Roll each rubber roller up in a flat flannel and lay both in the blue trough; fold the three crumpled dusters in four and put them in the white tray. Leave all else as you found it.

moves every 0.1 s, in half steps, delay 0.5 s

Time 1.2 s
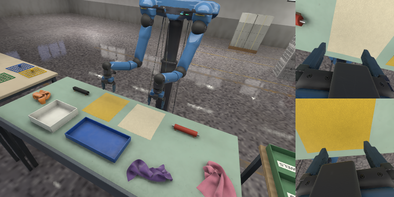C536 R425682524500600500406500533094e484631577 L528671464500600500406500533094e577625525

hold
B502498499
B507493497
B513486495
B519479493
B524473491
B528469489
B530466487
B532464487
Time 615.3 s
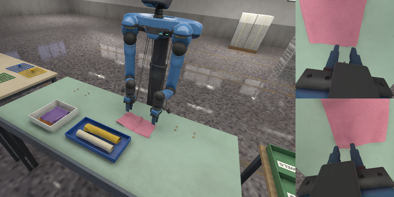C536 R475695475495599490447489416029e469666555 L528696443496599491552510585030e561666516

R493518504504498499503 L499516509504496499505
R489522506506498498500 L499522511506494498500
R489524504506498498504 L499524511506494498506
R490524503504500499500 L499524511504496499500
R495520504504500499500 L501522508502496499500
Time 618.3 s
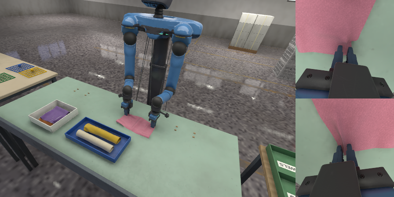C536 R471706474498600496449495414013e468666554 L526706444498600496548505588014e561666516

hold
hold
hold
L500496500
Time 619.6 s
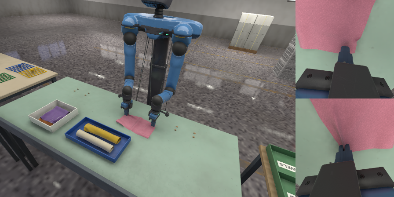C536 R471706473497600496449495414003e468666553 L525702443498600496545505589000e561666515

L499492509500466500500
L498494507500466500506
L497494505501468502500
L499494504503470501503
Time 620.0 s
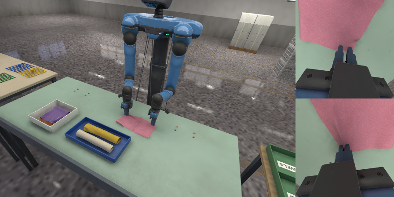C536 R471706473497600496449495414003e468666553 L525700444497600496527505596018e560666515

L499496504503476501500
L499496504501482502500
L499498503500490500500
hold
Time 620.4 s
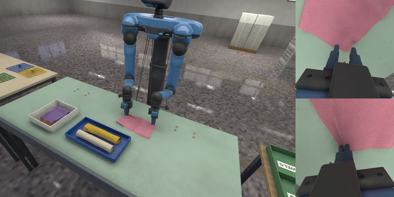C536 R471706473497600496449495414003e468666553 L525698446498600495501505600030e561666516

L500500500
hold
hold
L500502500500492500500
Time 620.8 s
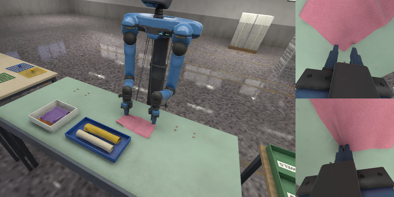C536 R471706473497600496449495414003e468666553 L525697447497600496483503598033e561666516

L498502501500482500500
L499504503503478501500
L499504503503474501500
L499504503502470499500
L497506503502468499500
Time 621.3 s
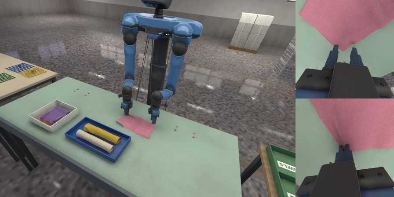C536 R471706473497600496449495414003e468666553 L525697448498600496480504598033e561666516

L497506503502468499500
L499506503502466499503
L499506503503464501500
L499506504503466501500
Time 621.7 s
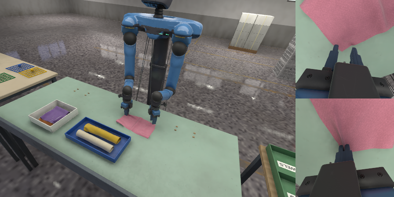C536 R471706473497600496449495414003e468666553 L525698448498600497464502593033e561666516

L499506504502468499500
L497506503502470499500
L497506503502472499500
L499508503502474499500
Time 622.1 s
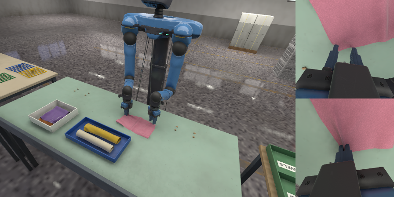C536 R471706473497600496449495414003e468666553 L524699449499600498442501581033e561666516

L499508503502478499500
L498508501502482499500
L500508500500488500500
L500508500500492500500
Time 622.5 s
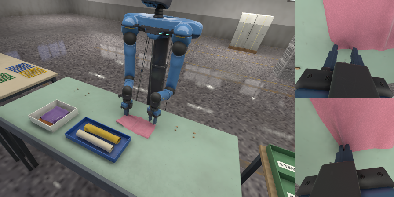C536 R471706473497600496449495414003e468666553 L524700450499600499423500564036e561666517

L500510500
L500512500
L500512500
L500512500
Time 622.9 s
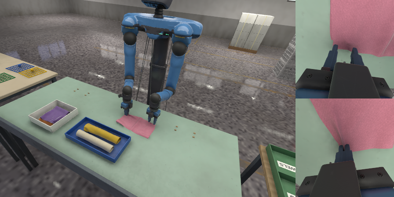C536 R471706473497600496449495414003e468666553 L524702450500600500413500550036e561666517

L500512500
L500510500
hold
hold
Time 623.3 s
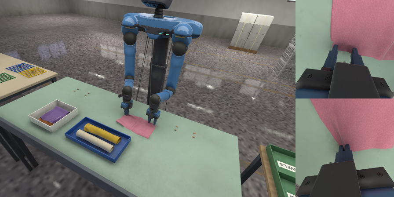C536 R471706473497600496449495414003e468666553 L524704450500600500411500546036e561667517

L498508501502500499494
L496508501502500499490
L497508503502500499490
L497508503502500499490
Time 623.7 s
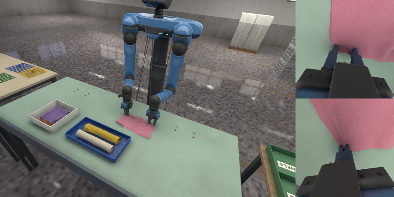C536 R471706473497600495449495414003e468665553 L524706450500600500411500547036e562667518

L497508503
L497508503502500499490
L497508503502500499490
L497508503502502499490
